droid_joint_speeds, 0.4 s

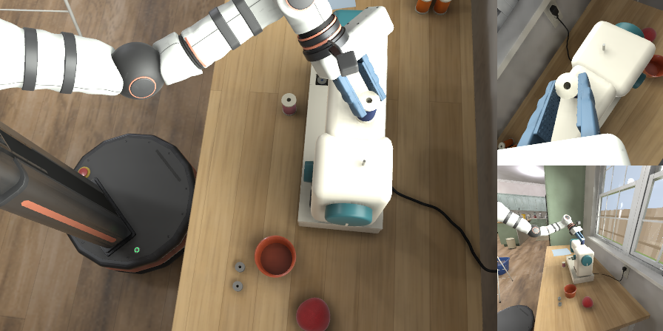R joints 43 22 59 -27 -90 -109, 498 -515 322, 3 -70 -71, -100 -4 0, 31. Torso joints 902. Camera 220 -708 1000, 11 32 -94, 78 -61 -12

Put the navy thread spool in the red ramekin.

[0.13, 0.03, 0.21, 0.00, -0.26, -0.21, 1.00, 0.000]
